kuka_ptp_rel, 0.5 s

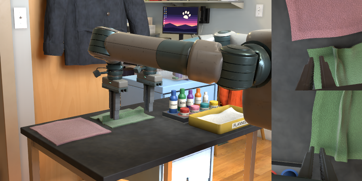R joints 92 10 -101 66 -85 80 -33, 722 -27 805, 2 0 -100, 100 -2 2, 15. L joints 98 24 -112 75 101 -74 -44, 721 172 805, 1 1 -100, 100 -3 1, 15. Torso joints 595. Base. Camera -535 1108 1274, 75 -63 -22, -64 -77 1

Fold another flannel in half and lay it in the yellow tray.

R: PTP_REL {A1 -1.07, A2 0.02, A3 -0.41, A4 0.24, A5 -0.82, A6 -1.03, A7 0.36}
L: PTP_REL {A1 -1.37, A2 0.03, A3 -0.01, A4 0.10, A5 -1.14, A6 0.97, A7 0.41}
